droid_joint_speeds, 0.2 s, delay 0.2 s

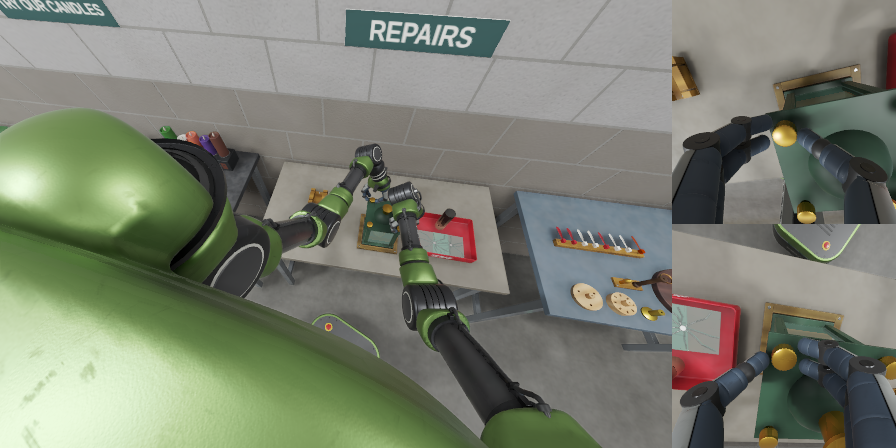R joints -33 31 60 -35 -87 -95, 591 47 204, -5 6 -100, -62 78 8, 28, tips 0 -23 146, 12 22 146, -12 22 147. L joints 4 31 59 35 -90 91, 656 212 206, -1 8 -100, 8 -99 -8, 25, tips 0 22 145, 12 -20 145, -12 -21 146. Torso joints 831. Base. Camera 91 37 1018, 40 26 -88, 54 -84 0

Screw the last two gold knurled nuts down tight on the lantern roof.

[0.15, -0.15, 0.21, 1.02, 0.61, -2.01, 0.78, 0.000, 0.000, 0.000, 0.000, 0.000, 0.000, 0.000, 0.000, 0.000, -0.14, -0.19, 0.26, -0.98, 0.70, 2.06, 0.81, 0.000, 0.000, 0.000, 0.000, 0.000, 0.000, 0.000, 0.000, 0.000, 0.000, 0.000, 0.000, 0.00]
